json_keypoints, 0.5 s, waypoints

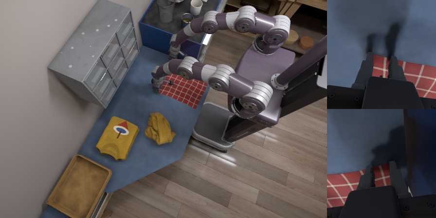R 547 -132 784, 0 0 -100, -1 -100 0, 30. L 552 123 783, -1 0 -100, 0 -100 0, 30. Base. Camera 290 619 1957, 14 -30 -94, -91 -41 0
{"right": {"points": [546.7, -132.1, 904.4, 547.2, -107.3, 784.3, 546.8, -157.2, 784.4]}, "left": {"points": [552.4, 122.9, 903.0, 551.8, 98.2, 783.0, 551.7, 148.2, 783.1]}, "base": [0.0, 0.0, 0.000]}

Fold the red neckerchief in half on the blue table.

{"right": {"points": [544.1, -130.7, 894.6, 544.6, -105.8, 774.6, 544.2, -155.8, 774.7]}, "left": {"points": [550.6, 121.7, 893.0, 550.1, 97.0, 772.9, 550.0, 147.0, 773.0]}, "base": [-0.1, -0.1, 0.000]}
